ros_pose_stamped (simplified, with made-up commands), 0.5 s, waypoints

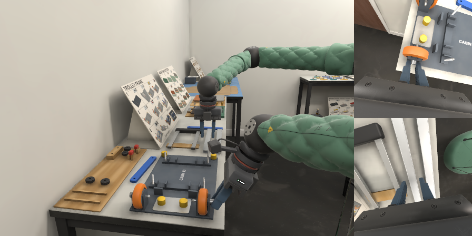R 715 -130 842, 0 0 -100, -100 0 0, 34. L 659 332 842, 49 0 -87, 0 -100 0, 14. Base. Camera 645 860 1218, 19 -94 -29, -98 -19 -3
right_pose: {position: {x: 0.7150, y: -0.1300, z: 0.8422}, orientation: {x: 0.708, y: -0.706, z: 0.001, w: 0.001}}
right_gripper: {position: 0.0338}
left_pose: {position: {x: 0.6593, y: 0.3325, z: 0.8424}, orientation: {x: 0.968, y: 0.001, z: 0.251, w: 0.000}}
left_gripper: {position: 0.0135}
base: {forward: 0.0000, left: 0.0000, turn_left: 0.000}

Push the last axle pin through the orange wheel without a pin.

right_pose: {position: {x: 0.7151, y: -0.1302, z: 0.8421}, orientation: {x: 0.708, y: -0.706, z: 0.001, w: 0.000}}
left_pose: {position: {x: 0.6595, y: 0.3322, z: 0.8417}, orientation: {x: 0.968, y: 0.001, z: 0.251, w: 0.001}}
left_gripper: {position: 0.0285}
base: {forward: 0.0001, left: 0.0000, turn_left: -0.001}
